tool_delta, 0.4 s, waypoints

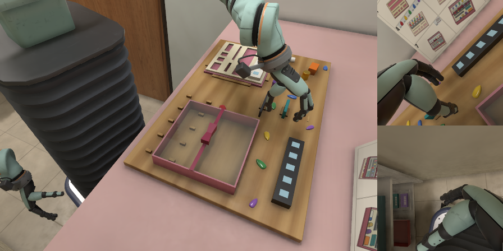R -427 704 311, 88 47 -3, -44 80 -41, 81, tips 13 -10 103, 18 89 104, 3 90 105. L 206 384 387, -2 100 1, -90 -2 44, 49, tips 13 -9 105, 18 -70 105, 3 -70 105. Base. Camera 1255, -2 74 67, 100 2 0

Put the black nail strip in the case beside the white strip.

R500500500500500500500t500500500i500500500m500500500 L609454505502500500501t500500500i500500500m500500500 B500500500
